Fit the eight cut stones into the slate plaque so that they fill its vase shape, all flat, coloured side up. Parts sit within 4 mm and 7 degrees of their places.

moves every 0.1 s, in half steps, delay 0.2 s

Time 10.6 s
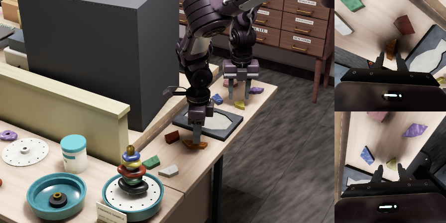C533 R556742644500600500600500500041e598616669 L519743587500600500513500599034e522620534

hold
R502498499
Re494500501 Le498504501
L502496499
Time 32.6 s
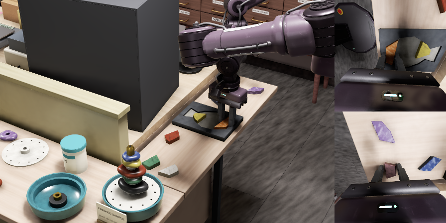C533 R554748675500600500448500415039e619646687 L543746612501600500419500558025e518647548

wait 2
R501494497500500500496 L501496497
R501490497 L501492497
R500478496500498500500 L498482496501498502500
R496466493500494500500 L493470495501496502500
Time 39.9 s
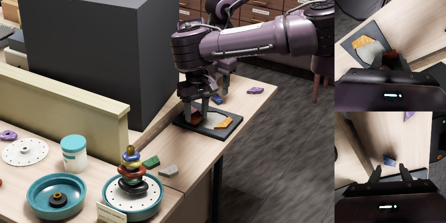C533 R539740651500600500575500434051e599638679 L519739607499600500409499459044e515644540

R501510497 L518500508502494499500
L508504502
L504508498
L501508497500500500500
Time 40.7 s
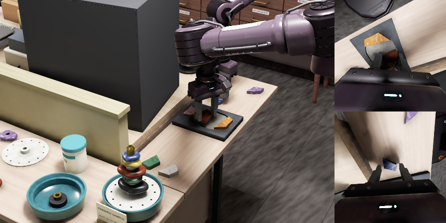C533 R540743652500600500575500433051e599640679 L527741613500600500414500450044e516644545

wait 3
R501500497 L501498497
hold
R501498497
L501498497
hold
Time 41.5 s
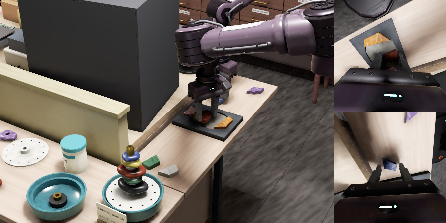C533 R540744652500600500575500433051e599640679 L527741613500600500414500450044e517645545

hold
R501500497 L501500497
R501504497 L501502497
R502510499 L501506497501500502500
R502512499 L502510499
R501514497 L502510499
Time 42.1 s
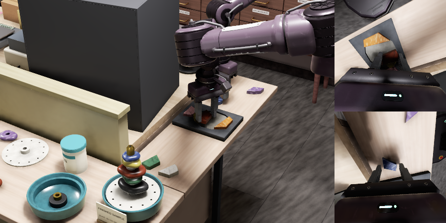C533 R539744651500600500575500433051e599640679 L527742613499600500414500450044e517645545

R501514497 L501510497
R501510497 L501510497
R501504497 L501508497
L502506499
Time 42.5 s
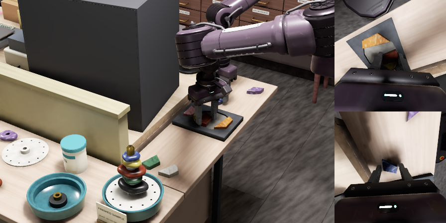C533 R539748652500600500575500433051e599642678 L527745612499600500413499450044e517646546

R502500499
L501500497
hold
hold
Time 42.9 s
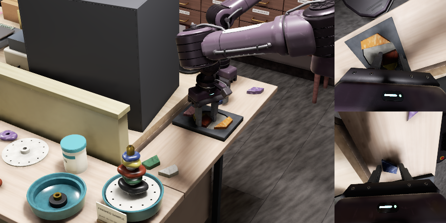C533 R539748652500600500575500433051e599642678 L527746613499600500413499450044e517647546

R501498497502500499488 L501500497500500500505
hold
R502498499500500500500
hold
hold
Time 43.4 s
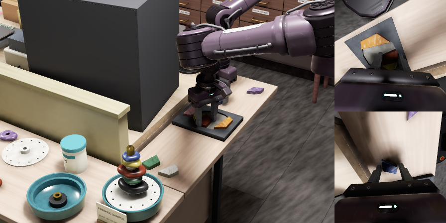C533 R539748651500600500575500433051e598642677 L527746613499600500413499450044e517647546

hold
R501494497 L502494499
R501490497500500500497 L502490499
R501478497500502500500 L500482496500502500500
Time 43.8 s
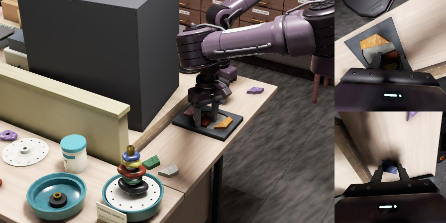C533 R539748652500600500575500433042e598642678 L527746612499600500414499450049e517647546

R501466493500504500500 L495470491500506500500
R499460480500512500500 L483468477497518499491
R498462467500522500500 L469476455494534497500
R494472451500532500500 L451486435491550496500e482466471
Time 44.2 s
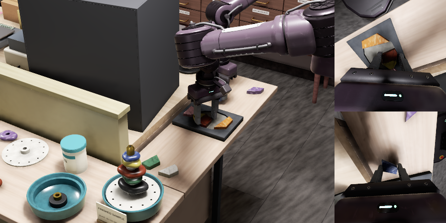C533 R539744651500600500574500432042e599641679 L526742612499600500412499452049e516645545

R493486436500542500500 L437494421489566497500
R492496430500548500500 L429498411487572498500
R492498430500548500500 L427498407487574500500
R493498431500550500500e462508464 L427498410486576503500
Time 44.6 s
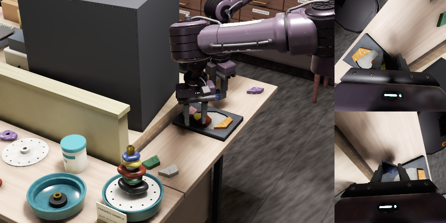C533 R538739641500600500555500417042e596641676 L516739599500600494401499487040e512638537

R494498430500550500500e456496460 L425498411485578506500
R493498431500548500500e458496459 L428498416488572507500
R493498431500548500500e461498457 L437498425489564506500
R494498438500546500500e469506460 L451502442492550507500
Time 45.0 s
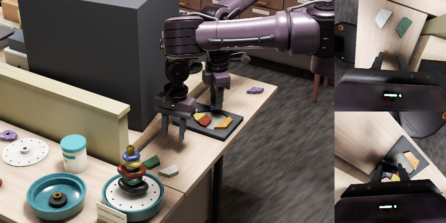C533 R536739626500600500521500402042e589643669 L499739580492599485410499543040e510631528

R497498447500538500500e477512465 L469508464494534506500e499504478
R499500464500528500500e483512473 L485514481497518504500e503518489
R499500480500516500500 L495516496e501516502
R501504493 L502514499e501514506
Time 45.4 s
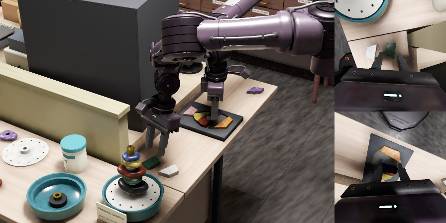C533 R534739612500600500488501401042e582644661 L487740567482597484433500574040e509628520

R504508498499502503500 L505508502
R503508501 L503504501
R504506500500500500500
hold
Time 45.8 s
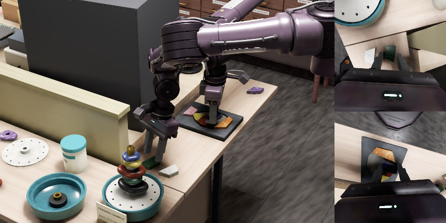C533 R533740609500600500480500402042e581646659 L487743566481597484435500576040e509630519

hold
hold
hold
hold
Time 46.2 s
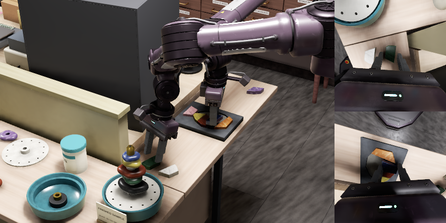C533 R533741609500600500480500402042e581646659 L487744566481597484435500576040e509631519

hold
R502498504 L504496503
hold
R504498503 L504498503
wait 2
R503500501 L502500499
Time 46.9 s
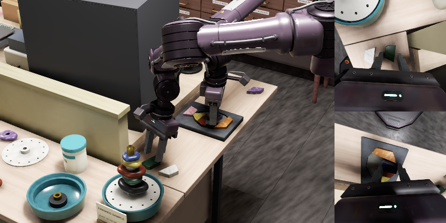C533 R533741610500600500480500402042e581646659 L487744566481597484435500576040e509631519

R503502501500502500500 L502502499
R504506500 L502508499498500501500
R504508498500502500500 L501512497
R503510501 L501514497
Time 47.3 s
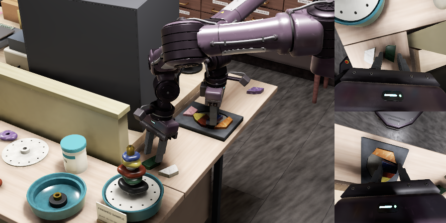C533 R533741610500600500479500402042e581646659 L487744566481597484434500576040e509631519

R503512501 L499512498
R503512501 L500508500
R503510501 L502504499
R503506501
